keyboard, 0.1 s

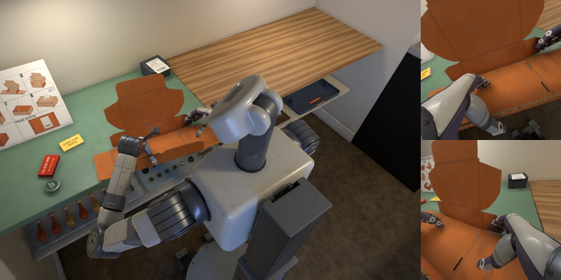R -53 980 883, -58 73 -37, -54 0 84, 82, tips 15 -2 124, 21 95 125, 4 95 125, -13 96 122, -27 96 106. L -220 992 736, 36 93 4, 48 -15 -87, 96, tips 16 9 123, 21 -105 124, 4 -106 125, -12 -108 121, -28 -103 103. Base. Camera 1873, 2 77 64, 100 -3 0

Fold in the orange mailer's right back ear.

R> d3 w2 x1
